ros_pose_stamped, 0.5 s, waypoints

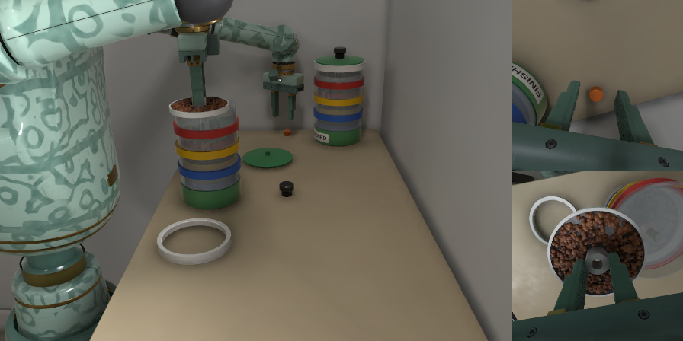R 320 73 1083, 1 0 -100, 0 100 0, 26. L 507 532 897, -2 0 -100, -82 57 2, 42. Base. Camera 432 -853 1324, -1 92 -40, 100 -1 -4
right_pose: {position: {x: 0.3203, y: 0.0732, z: 1.0829}, orientation: {x: 0.001, y: 1.000, z: -0.002, w: 0.004}}
right_gripper: {position: 0.0262}
left_pose: {position: {x: 0.5067, y: 0.5323, z: 0.8971}, orientation: {x: 0.462, y: -0.887, z: -0.004, w: 0.008}}
left_gripper: {position: 0.0421}
base: {forward: 0.0000, left: 0.0000, turn_left: 0.000}

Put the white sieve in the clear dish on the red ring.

right_pose: {position: {x: 0.3205, y: 0.0729, z: 1.0829}, orientation: {x: 0.001, y: 1.000, z: -0.001, w: 0.005}}
right_gripper: {position: 0.0216}
left_pose: {position: {x: 0.5212, y: 0.5637, z: 0.8822}, orientation: {x: 0.495, y: -0.869, z: -0.007, w: 0.006}}
base: {forward: 0.0003, left: 0.0000, turn_left: 0.000}
